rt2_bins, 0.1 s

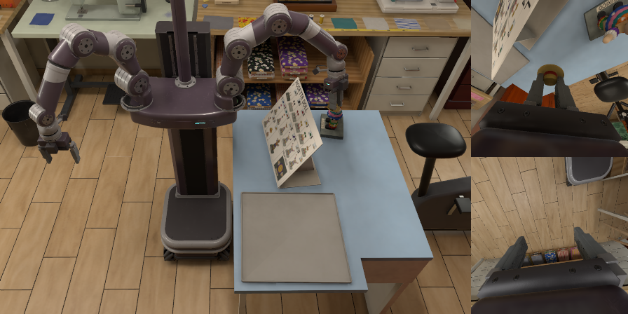R 322 -432 248, 0 0 -100, 0 100 0, 94. L 85 618 314, 26 14 -96, -63 77 -5, 25. Base. Camera 1305 183 1374, -66 2 -75, 1 100 1

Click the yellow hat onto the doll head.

0 128 128 128 128 128 128 0 110 135 124 130 128 132 215 128 128 128
